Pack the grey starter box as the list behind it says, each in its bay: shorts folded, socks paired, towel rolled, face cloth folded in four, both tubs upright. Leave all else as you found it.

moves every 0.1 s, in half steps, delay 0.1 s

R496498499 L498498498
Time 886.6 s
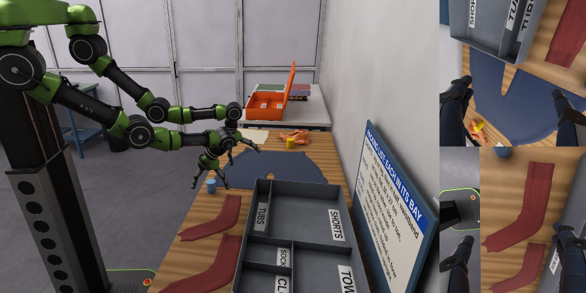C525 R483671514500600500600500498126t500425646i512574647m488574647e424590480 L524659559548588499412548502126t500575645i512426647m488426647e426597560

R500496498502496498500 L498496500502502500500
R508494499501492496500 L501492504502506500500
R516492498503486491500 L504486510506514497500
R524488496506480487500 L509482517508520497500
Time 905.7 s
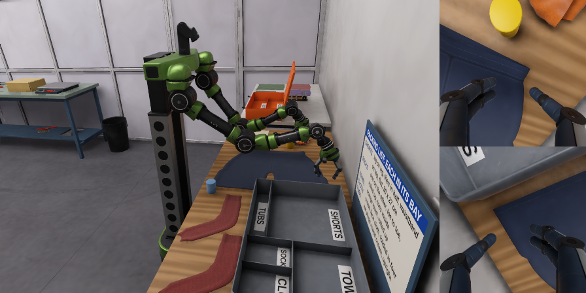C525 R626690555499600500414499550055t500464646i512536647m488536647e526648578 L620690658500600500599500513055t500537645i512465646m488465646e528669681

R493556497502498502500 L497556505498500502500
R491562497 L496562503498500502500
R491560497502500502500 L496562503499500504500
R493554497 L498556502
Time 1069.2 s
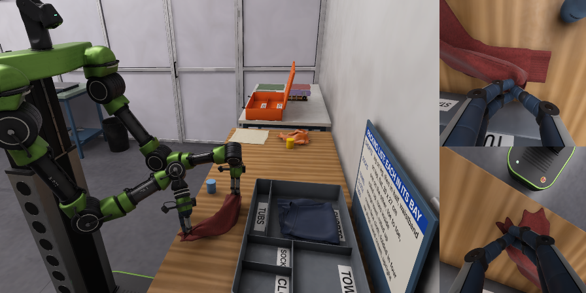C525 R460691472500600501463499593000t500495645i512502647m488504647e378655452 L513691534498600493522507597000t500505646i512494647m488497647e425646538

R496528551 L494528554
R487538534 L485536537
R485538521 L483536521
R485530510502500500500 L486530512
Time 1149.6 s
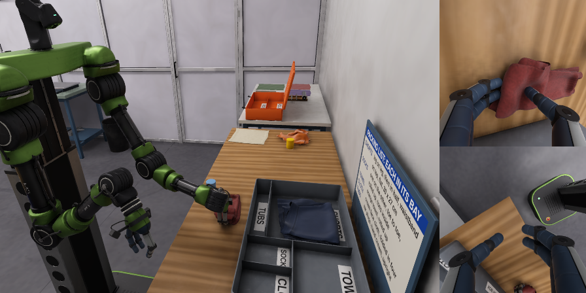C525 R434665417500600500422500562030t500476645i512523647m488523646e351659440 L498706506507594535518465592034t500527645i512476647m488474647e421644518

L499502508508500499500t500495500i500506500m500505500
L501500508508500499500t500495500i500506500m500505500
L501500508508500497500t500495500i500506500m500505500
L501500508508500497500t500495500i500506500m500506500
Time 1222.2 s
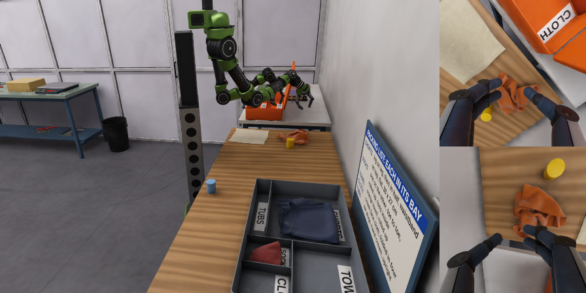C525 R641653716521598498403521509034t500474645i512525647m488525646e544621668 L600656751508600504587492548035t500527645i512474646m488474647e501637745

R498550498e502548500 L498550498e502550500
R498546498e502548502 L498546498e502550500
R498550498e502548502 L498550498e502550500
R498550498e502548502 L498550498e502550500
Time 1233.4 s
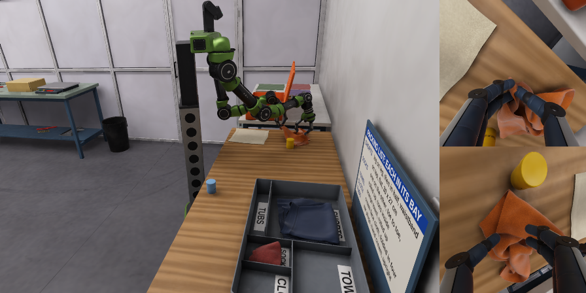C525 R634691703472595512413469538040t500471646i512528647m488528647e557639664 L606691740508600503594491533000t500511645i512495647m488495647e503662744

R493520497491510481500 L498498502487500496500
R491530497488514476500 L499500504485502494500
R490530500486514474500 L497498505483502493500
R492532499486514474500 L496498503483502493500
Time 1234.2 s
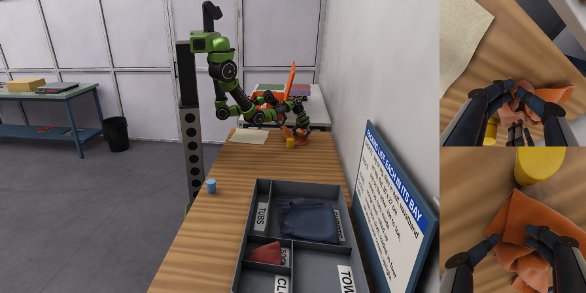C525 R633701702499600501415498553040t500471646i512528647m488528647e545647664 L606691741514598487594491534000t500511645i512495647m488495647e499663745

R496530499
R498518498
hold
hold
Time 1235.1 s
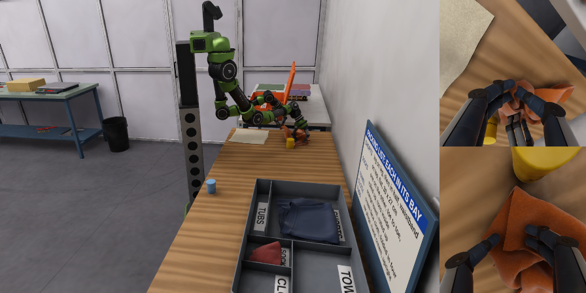C525 R632707702502600499417502555040t500471646i512528647m488528647e545647664 L606691741514598487594491534000t500511645i512495647m488495647e499663745

hold
hold
R496502501498500498500t500505500i500495500m500495500
R492500501
R490500504497500496500t500505500i500495500m500495500
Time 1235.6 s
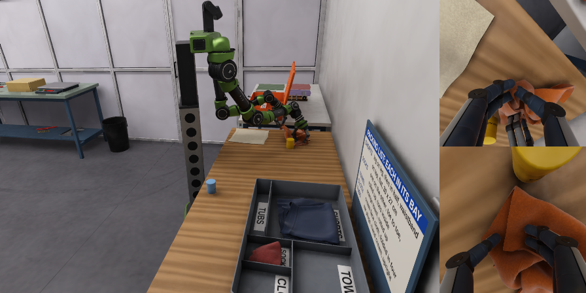C525 R632707702502600499417502555034t500474646i512526647m488526647e545647664 L606691741514598487594491534000t500511645i512495647m488495647e499663745

R490500504497500494500t500505500i500495500m500495500
R490502504t500505500i500495500m500495500
R490502504497500496500t500505500i500495500m500495500
R490502504497500496500t500505500i500495500m500496500
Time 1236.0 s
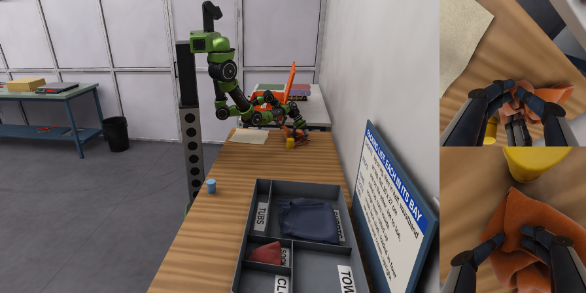C525 R631707703504600498417505555024t500479646i512520646m488521646e543648665 L606691741514598487594491534000t500511645i512495647m488495647e499663745

R488500504495500495500t500505500i500495500m500496500
R488500504t500505500i500495500m500496500
R488502504497500496500t500505500i500495500m500496501
R490502504497500496500t500505500i500496500m500497501
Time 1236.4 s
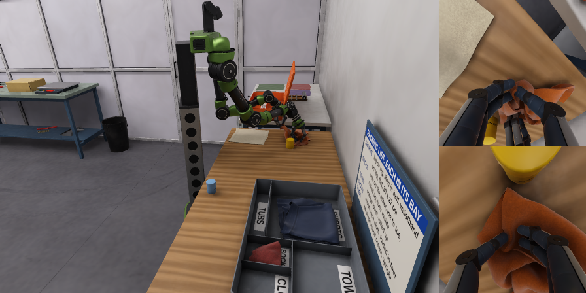C525 R629707704507600496417508555012t500485646i512515646m488515646e541649665 L606691741514598487594491534000t500511645i512495647m488495647e499663745

R490500504497500496500t500505500i500496501m500497501
R492500501497500496500t500505500i500496501m500496501
Rt500505500i500496500m500496500
Rt500506500i500494500m500495500
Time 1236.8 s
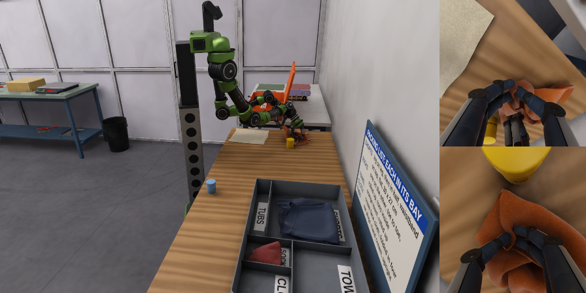C525 R628707705509599494417510555003t500490646i512510647m488510647e540649665 L606691741514598487594491534000t500511645i512495647m488495647e499663745

Rt500506500i500494500m500495500
Rt500507499i500494500m500495500
Rt500502499i500493499m500494500
Ri500497499m500493499
Rt500505498i500496498m500497498
Rt500515493i500490495m500491495
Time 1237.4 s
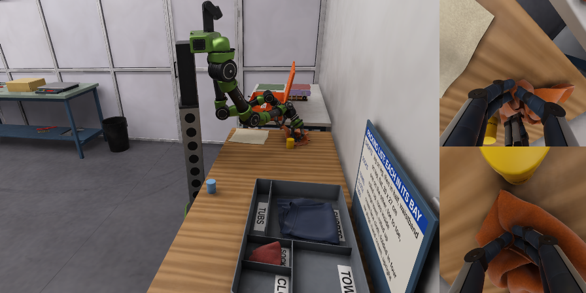C525 R628707705509599494417511555000t500491647i512507648m488507648e540649665 L606691741514598487594491534000t500511645i512495647m488495647e499663745

R500500498t500524488i500483492m500484492
R500490500500498500500t500529482i500478488m500479489
R502478500500496500500t500528483
R506466501500492498500
R510458500500490498500
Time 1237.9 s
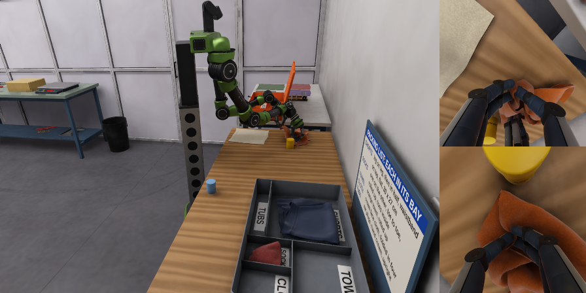C525 R629705705509599494416511554000t500494646i512506647m488507647e540649665 L606691741514598487594491534000t500511645i512495647m488495647e499663745

R512454500499488496500
R512454498497486496500
R512454498497486496500
R512456500497488496500
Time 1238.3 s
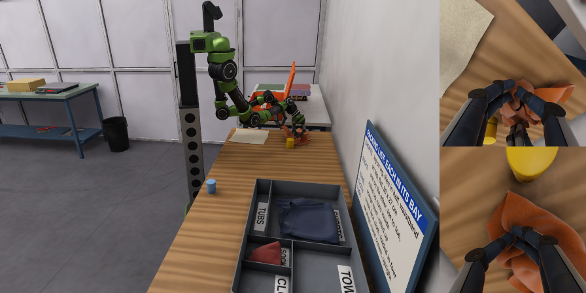C525 R631697705511599494413513547000t500494646i512506647m488507647e541649665 L606691741514598487594491534000t500511645i512495647m488495647e499663745

R508470499500492498500
R502484500
hold
hold
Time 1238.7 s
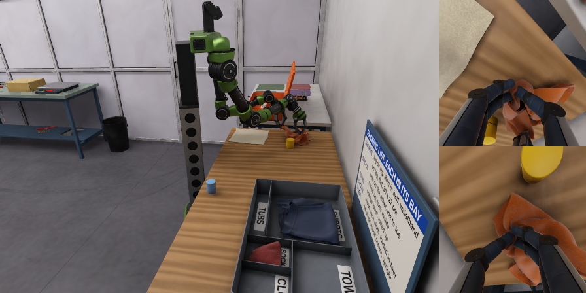C525 R633692705512599494411514543000t500494646i512506647m488507647e541649665 L606691741514598487594491534000t500511645i512495647m488495647e499663745

hold
R500494500500494498500 L500494502500498498500
R504488499501488496500 L505490505502496498500
R506482501505482493500 L508484511503492495500
R508478501507476493500 L512478514503490495500
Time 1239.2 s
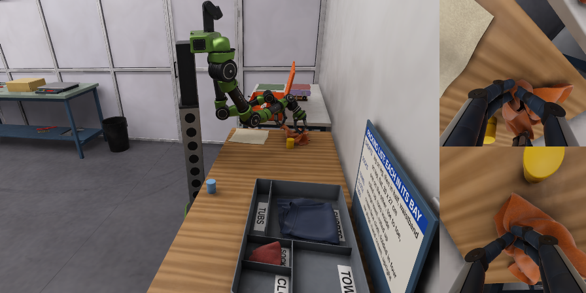C525 R633691705514599495409515539000t500494646i512506647m488507647e540650664 L607690742515598487593490535000t500511645i512495647m488495647e499663745

R510472502507470491500 L515474516505488493500
R512468502508466489500 L517470518505486493500
R514468502508464489500 L517470520507484493500
R513468504508464489500 L518470522507484493500
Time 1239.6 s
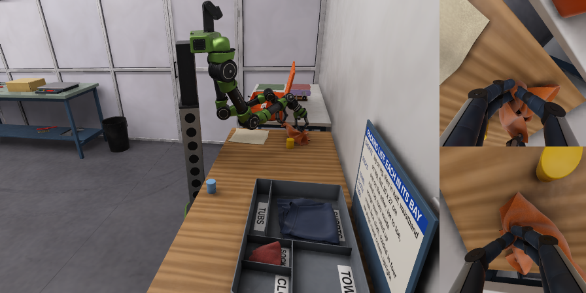C525 R636686706520598503404519522000t500494646i512506647m488506647e538652660 L610686745519598491590486542000t500511645i512495647m488495647e502662745

R513470504508466489500 L515472520507484493500
R510474502507470491500 L513474518505486493500
R510476500507476493500 L510480515505490495500
R508482501505482493500 L508484511504492497500
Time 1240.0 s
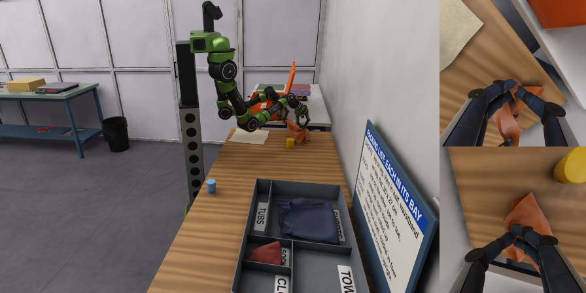C525 R638681707524596511403524503000t500494646i512505647m488506647e537653657 L613681749524597497585481549000t500511645i512496647m488495647e504662745

R502490500
hold
hold
hold
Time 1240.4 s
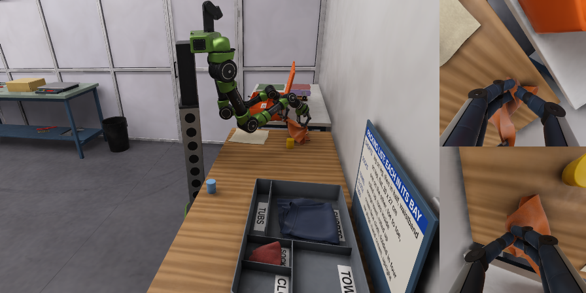C525 R639680707526596514404526498000t500494646i512505647m488506647e536654656 L614680750524597499584480551000t500511645i512496647m488495647e505662745

hold
hold
hold
R500496500
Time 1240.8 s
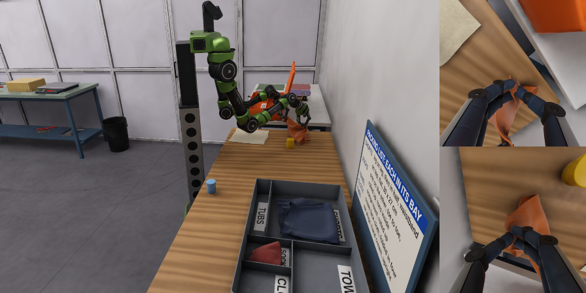C525 R639680707526596514404526498000t500494646i512505647m488506647e536654656 L614680750524597499584480551000t500511645i512496647m488495647e505662745

R500492500 L498492498
R498482498e504482501 L498482500e502484500
R498468498e502468500 L500468500e502470500
R498456498e502454500 L500456500e500456500
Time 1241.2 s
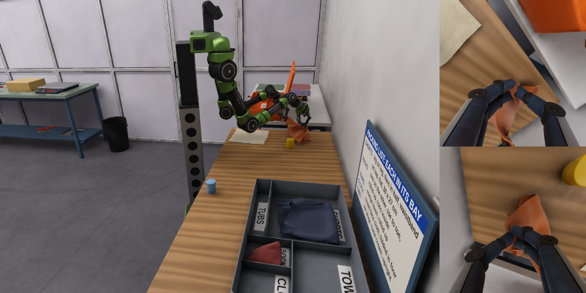C525 R639678707526596514403526498000t500494646i512505647m488506647e536651656 L614678750524597499584480551000t500511645i512496647m488495647e506660745

R498446498e502450502 L498446498e502450500
R498436498e504446501 L498436498e506448499
R498438498500498500500e504446501 L498438498e504448499
R498442498e504446501 L498440498e504448499
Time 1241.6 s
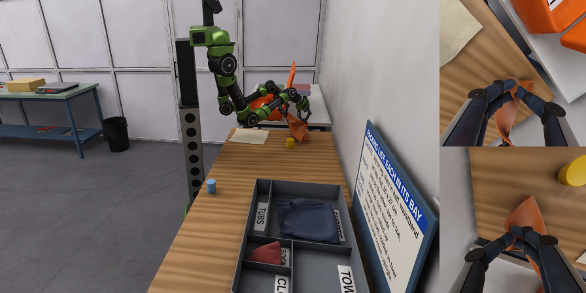C525 R639668707526596515404526498000t500494646i512505647m488506647e537642656 L614668750524597499584480551000t500511645i512496647m488495647e506651745

R498446498e502448502 L498444498e502448500
R498446498e502448502 L498444498e502448500
R498450500e502448502 L498450498e500450500
R498450500e502448502 L498450498e502450500
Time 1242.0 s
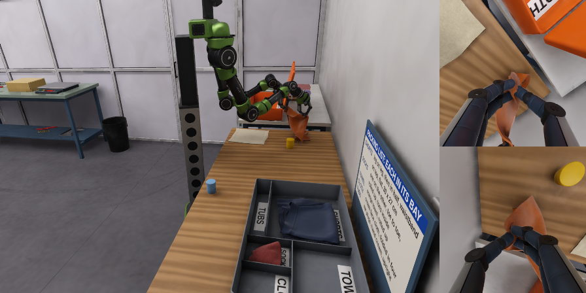C525 R639658707525596515403526497000t500494646i512505647m488506647e537633656 L614658750524597499584480551000t500511645i512496647m488495647e506641745

R498450498e502448502 L498452500e500450500
R498448498e502448500 L500448500e502450500
R498448498e502448502 L498448500e502450500
R498448498e502448502 L498446498e502450500
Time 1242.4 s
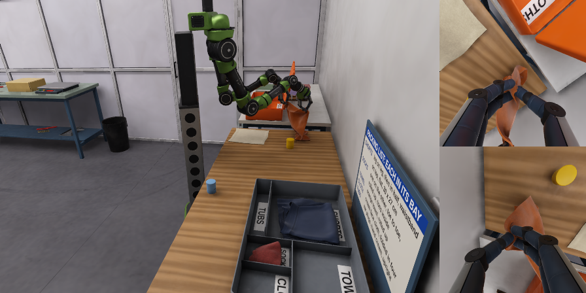C525 R639649707525596515403526497000t500494646i512505647m488506647e537624656 L614650750524597499584480551000t500511645i512496647m488495647e506632745

R498448498e502448502 L498448498e500450500
R498448498e502448502 L498448498e502450500
R498448498e502448502 L498448498e502450500
R498448498e502448502 L498448498e502450500
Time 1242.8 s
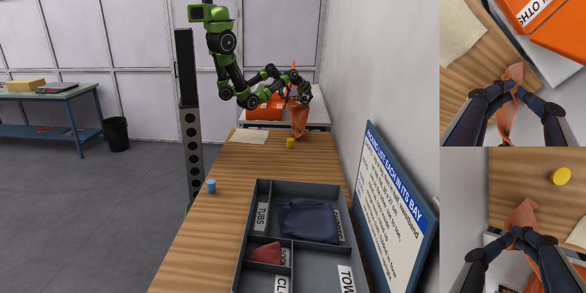C525 R639640707525596515403526497000t500494646i512505647m488506647e537615656 L614641750524597499584480551000t500511645i512496647m488495647e506623745

R498448498e502448502 L498448498e502450500
R498450498e502448502 L498450498e500450500
R498458498e500450500 L498456498e498450500
R498468498e500456500 L498468498e496456501
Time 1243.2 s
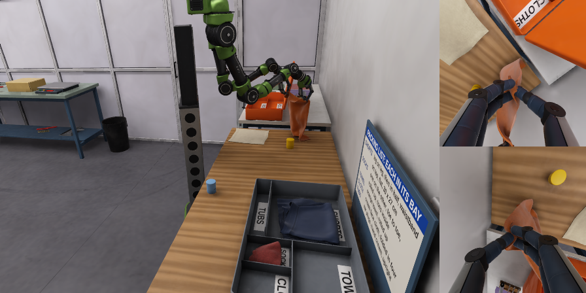C525 R639631707525596515403526497000t500494646i512505647m488506647e537606656 L614632750524597499584480551000t500511645i512496647m488495647e506614745

R498482498 L498482498
hold
hold
hold
